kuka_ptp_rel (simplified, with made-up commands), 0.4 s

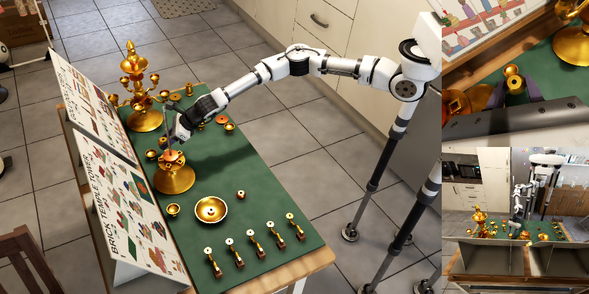R joints 34 85 -101 66 -122 42 48, 1030 -10 83, 71 2 -70, 4 -100 0, 39. Torso joints 671. Base. Camera 810 992 1058, 1 -71 -71, -100 -1 -1

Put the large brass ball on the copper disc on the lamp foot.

PTP_REL {A1 1.80, A2 7.60, A3 3.59, A4 3.36, A5 9.78, A6 3.93, A7 -7.06}
GRIP(1.2)
SET_torso({t1 -1.6})
